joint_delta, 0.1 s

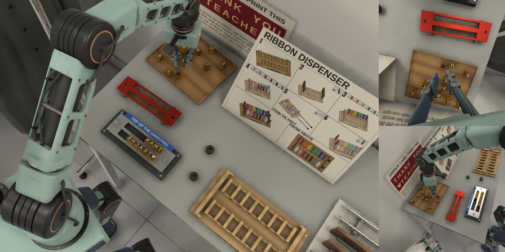R joints -32 48 -14 78 12 56 -26, 572 234 84, -1 0 -100, -66 75 0, 22. Torso joints 363. Camera 171 -299 1129, 25 30 -92, 81 -59 3

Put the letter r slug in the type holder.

R509596477316527585631500
